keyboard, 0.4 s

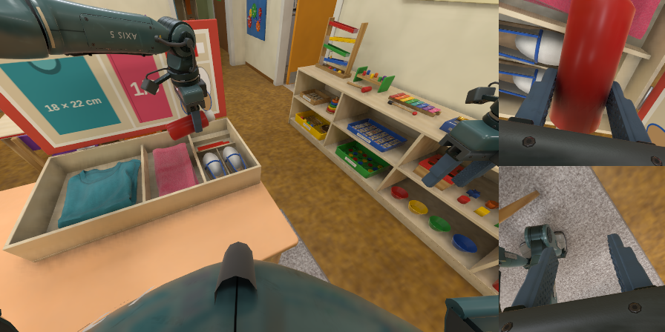R 385 269 230, -1 100 1, 100 1 2, 51. L -159 283 462, -5 99 9, -49 -11 87, 49. Base. Head -3 45. Camera 449, 0 71 71, 100 0 0

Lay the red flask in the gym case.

L> x7 B 0 0 -4.6
